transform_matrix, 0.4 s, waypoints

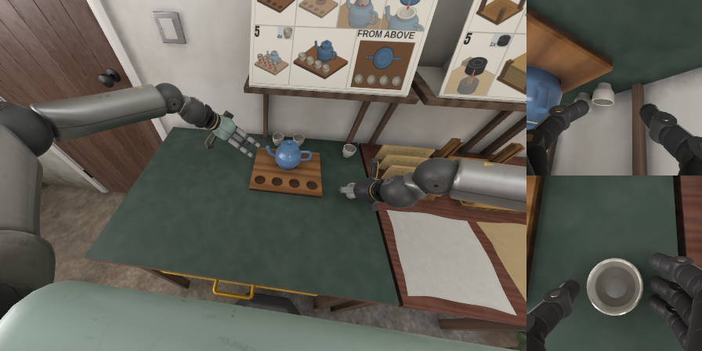R 551 -263 820, 57 5 -82, 9 -100 0, 66, tips 0 -43 145, 23 42 147, 0 41 147, -23 41 147. L 706 167 889, 45 -49 -74, 74 67 0, 49, tips 0 34 145, 23 -102 130, 0 -33 147, -23 -102 129. Base. Camera 130 10 1384, 62 8 -78, 13 -99 0
right matrix: 0.815 0.089 0.572 0.551 0.075 -0.996 0.047 -0.263 0.574 0.005 -0.819 0.820; gripper: 0.066; thumb: 0.000 -0.043 0.145; index: 0.023 0.042 0.147; middle: 0.000 0.041 0.147; ring: -0.023 0.041 0.147
left matrix: -0.500 0.738 0.453 0.706 0.550 0.675 -0.492 0.167 -0.669 0.003 -0.744 0.889; gripper: 0.049; thumb: 0.000 0.034 0.145; index: 0.023 -0.102 0.130; middle: 0.000 -0.033 0.147; ring: -0.023 -0.102 0.129
base: 0.000 0.000 0.000

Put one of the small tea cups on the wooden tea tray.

right matrix: 0.815 0.088 0.572 0.551 0.075 -0.996 0.047 -0.263 0.574 0.004 -0.819 0.820; gripper: 0.053; thumb: 0.000 -0.034 0.145; index: 0.023 0.035 0.147; middle: 0.000 0.034 0.147; ring: -0.023 0.034 0.147
left matrix: -0.500 0.738 0.452 0.706 0.551 0.674 -0.492 0.167 -0.668 0.003 -0.744 0.889; gripper: 0.050; thumb: 0.000 0.035 0.145; ring: -0.023 -0.102 0.130
